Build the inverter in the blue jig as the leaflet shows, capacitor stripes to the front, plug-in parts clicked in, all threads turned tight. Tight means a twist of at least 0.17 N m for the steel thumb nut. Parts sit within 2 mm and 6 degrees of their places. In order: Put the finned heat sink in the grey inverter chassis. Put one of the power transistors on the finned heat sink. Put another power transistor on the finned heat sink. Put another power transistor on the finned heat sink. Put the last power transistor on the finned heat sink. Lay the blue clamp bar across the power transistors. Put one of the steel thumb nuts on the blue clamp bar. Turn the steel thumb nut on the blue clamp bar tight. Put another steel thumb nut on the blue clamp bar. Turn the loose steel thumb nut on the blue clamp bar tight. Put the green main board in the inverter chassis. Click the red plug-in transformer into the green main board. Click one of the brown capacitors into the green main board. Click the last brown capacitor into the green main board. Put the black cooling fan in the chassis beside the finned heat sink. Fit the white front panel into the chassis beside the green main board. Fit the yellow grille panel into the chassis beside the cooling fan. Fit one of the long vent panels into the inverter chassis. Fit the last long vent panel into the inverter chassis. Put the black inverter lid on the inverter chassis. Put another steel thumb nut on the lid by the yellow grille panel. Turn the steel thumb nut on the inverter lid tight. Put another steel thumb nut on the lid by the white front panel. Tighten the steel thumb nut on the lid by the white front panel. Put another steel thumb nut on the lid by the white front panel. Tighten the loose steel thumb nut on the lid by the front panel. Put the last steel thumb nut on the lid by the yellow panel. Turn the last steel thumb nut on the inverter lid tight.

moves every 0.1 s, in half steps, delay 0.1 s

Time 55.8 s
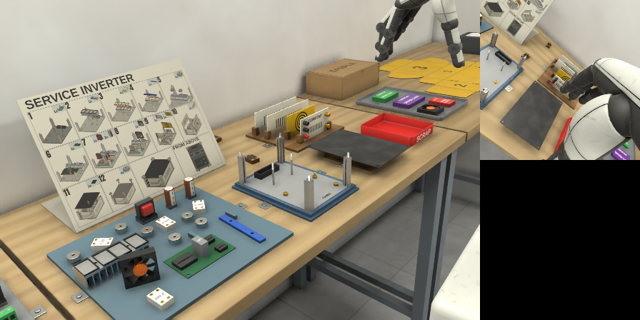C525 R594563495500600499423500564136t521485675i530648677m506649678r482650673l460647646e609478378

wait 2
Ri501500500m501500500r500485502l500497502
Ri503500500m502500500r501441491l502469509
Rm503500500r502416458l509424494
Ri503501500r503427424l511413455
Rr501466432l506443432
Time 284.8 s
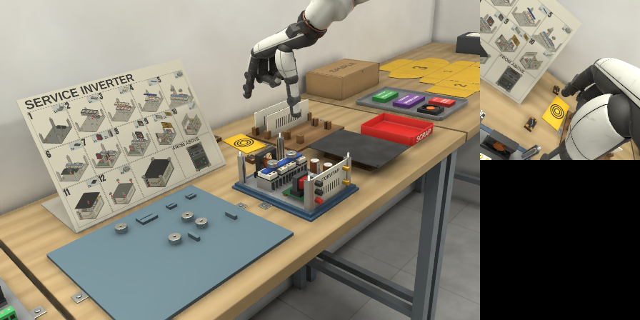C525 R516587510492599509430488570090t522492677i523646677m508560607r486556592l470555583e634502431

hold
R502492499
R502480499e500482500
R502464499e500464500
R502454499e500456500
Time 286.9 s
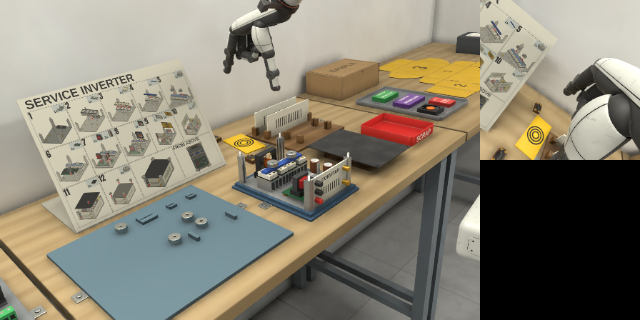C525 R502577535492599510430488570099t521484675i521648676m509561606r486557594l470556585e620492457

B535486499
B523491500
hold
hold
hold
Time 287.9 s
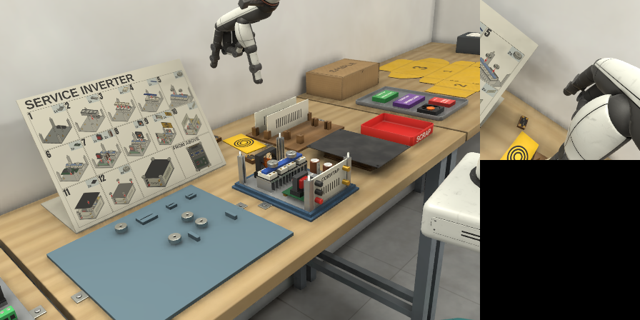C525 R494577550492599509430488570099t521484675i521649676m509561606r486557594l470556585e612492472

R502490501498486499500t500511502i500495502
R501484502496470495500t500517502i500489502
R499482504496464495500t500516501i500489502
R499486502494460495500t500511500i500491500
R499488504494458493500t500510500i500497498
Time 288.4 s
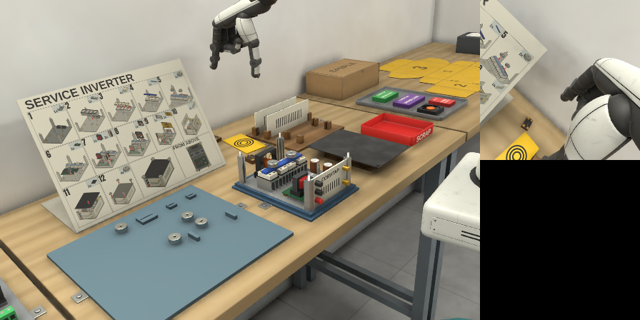C525 R494574550495600506416492553075t521501677i521633681m509561606r486557594l470556585e612493474

R497492505494458493500t500512500
R495496504494452493500t500512500i500495499
R495498504495442491500t500510500i500490500
R495502504497436490500t500508498i500489500
R494506502497434488500t500508493i500490500
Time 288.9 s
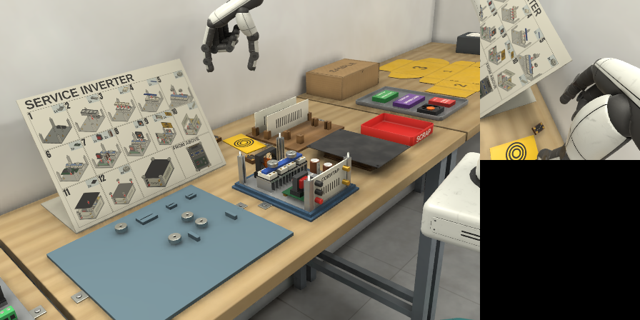C525 R492573551502600501400502508055t521517677i522624678m509561606r486557594l470556585e604498484

R494512502499434488500t500509486i500489497
R494520502501434487500t501507486i500489491
R496532501502434487500t500503492i500488484
R496544499502436487500t502506490i502489481
R498552499503450489500t502511493i502489487
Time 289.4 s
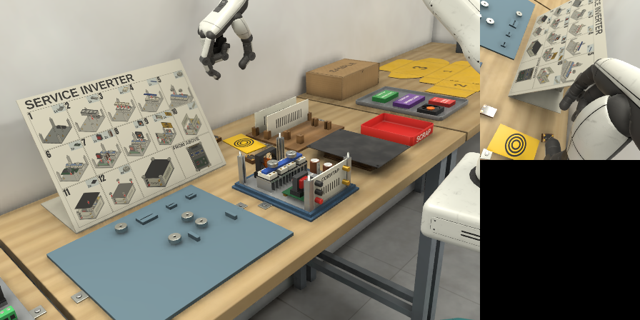C525 R491579552511599507415513448034t522528662i522605666m509561606r486557594l470556585e589514499

R499556498502468493500t502512494i502490494
R503542497501484496500t500501499i500500501m500500499r500500499l500500499
R504526499499494498500t499493502i500499500m500501500l501500500
R502510499t500497500i501497500
Rt501506499i501495499
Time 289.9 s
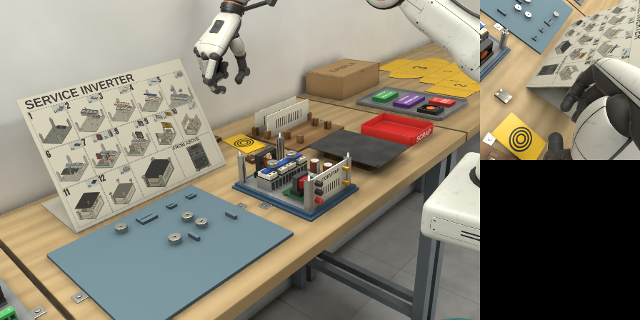C525 R490590552513599511430517431025t523533656i524597657m509562605r486557594l470556584e581525504

Rt500507497i501491498m500500498r500500499l500500499
Rt500503499i500499500m500499500r500500501l500499500
R504500499t500501499i500498499r499500500l500499500
R505522496t500498501i499502501m500500501r500500501l500500501
R507552494t500499500i500500499
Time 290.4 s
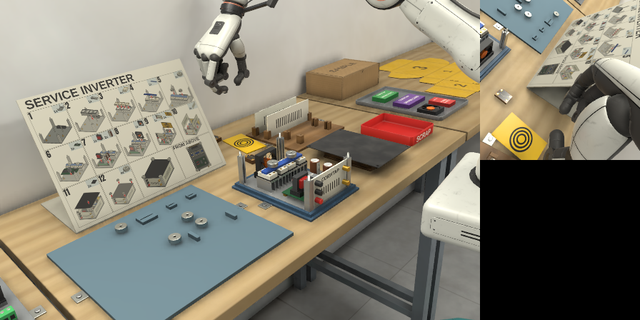C525 R490591552513599511429517431015t524540654i525591656m509561605r486557594l470555585e581525504

R509574493t500501500i500501500
R512582492i500501500
R512584490
R510584491
R510584491
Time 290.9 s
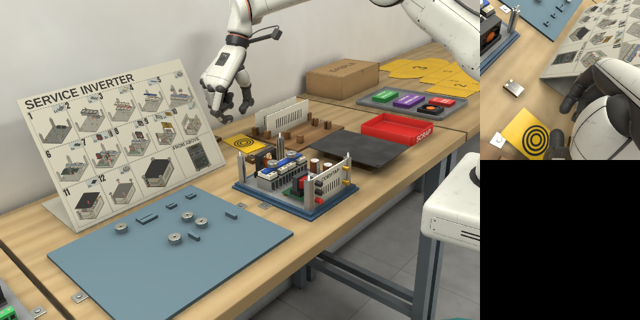C525 R493613550513599511429517431016t524540654i525592656m509562605r486557594l470555585e582523504

R512580490
R510564493
R505542496
R504524501
R507514504
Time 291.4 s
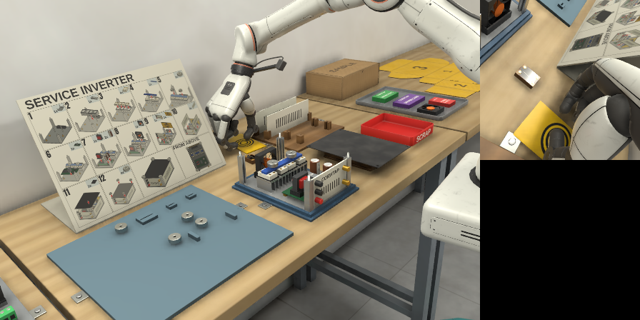C525 R494631548513599511429517431015t524540654i525592656m509562605r486557594l470555585e580526505

R510506507
R513500509
R510500507
R507500504
Ri500498500
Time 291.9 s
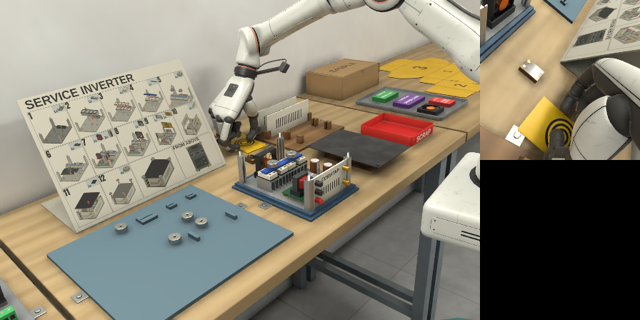C525 R496632550513599511429516431016t524540654i524594657m509562605r486557594l470555585e581526506

Ri500497500
hold
R504498501i500496499
R504496501
R504494501i500495499
R504490501i501494499
R504488501
R505486503i501493498
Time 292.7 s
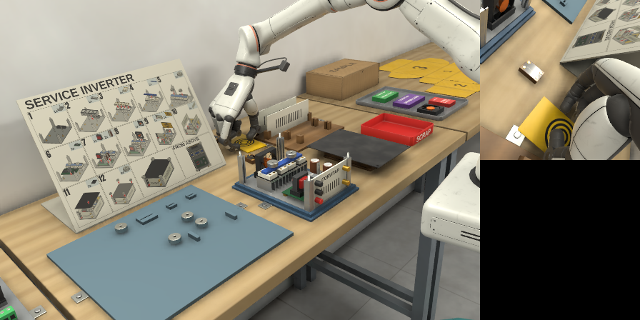C525 R496631550513599511429517431017t524540654i524595658m509562605r486557594l470555585e581525505

R505484503i501493497
R507482504
R507484504i501492496
R510484505
R510486505
